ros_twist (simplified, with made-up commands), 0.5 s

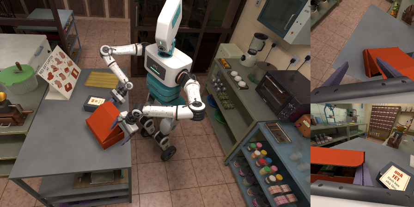R 530 -92 107, 89 2 -46, 0 -100 -4, 2. L 572 194 165, 39 -26 -88, 3 -96 29, 110. Base. Camera 828 751 1073, -49 -50 -71, -78 62 9

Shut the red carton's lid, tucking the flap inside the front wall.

right_twist: {linear: {x: 0.000, y: 0.000, z: 0.000}, angular: {x: 0.00, y: 0.00, z: 0.00}}
right_gripper: {position: 0.000}
left_twist: {linear: {x: 0.053, y: -0.186, z: -0.072}, angular: {x: -0.24, y: 0.42, z: -0.14}}
left_gripper: {position: 0.110}
cmd_vel: {linear: {x: 0.000, y: 0.000}, angular: {z: 0.000}}
